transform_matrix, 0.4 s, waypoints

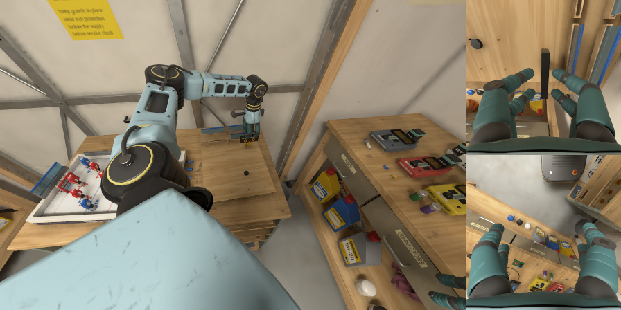R 358 -202 290, 0 0 -100, 0 100 0, 112, tips 19 -66 131, 19 66 131, -19 66 131, -19 -66 131. L 490 454 113, 0 0 -100, 44 90 0, 26, tips 19 21 131, 19 -21 131, -19 -21 131, -19 21 131. Base. Head 53 50. Camera 100 62 605, 38 52 -77, 80 -60 0
right matrix: -1.000 0.000 0.000 0.358 0.000 1.000 0.001 -0.202 0.000 0.001 -1.000 0.290; gripper: 0.112; thumb: 0.019 -0.066 0.131; index: 0.019 0.066 0.131; middle: -0.019 0.066 0.131; ring: -0.019 -0.066 0.131
left matrix: -0.896 0.443 -0.001 0.490 0.443 0.896 0.003 0.454 0.002 0.002 -1.000 0.113; gripper: 0.026; thumb: 0.019 0.021 0.131; index: 0.019 -0.021 0.131; middle: -0.019 -0.021 0.131; ring: -0.019 0.021 0.131
base: 0.000 0.000 0.000
head: 0.932 0.872

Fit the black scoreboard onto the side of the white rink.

right matrix: -1.000 -0.001 -0.001 0.358 -0.001 1.000 0.001 -0.201 0.001 0.001 -1.000 0.289
left matrix: -0.893 0.451 0.001 0.490 0.451 0.893 0.001 0.458 0.000 0.001 -1.000 0.084; gripper: 0.025
head: 0.929 0.872
